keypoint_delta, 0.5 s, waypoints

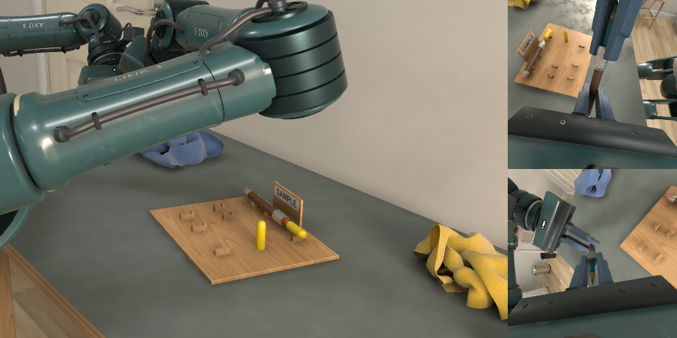R -153 263 994, -35 70 62, 85 51 -10, 16. L -178 312 1039, 35 71 -61, -87 0 -50, 13. Base. Camera 1226, 1 33 94, 100 -3 0

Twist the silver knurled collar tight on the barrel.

R498500500529506511474496490 L500500500512498507490499494 B500500500
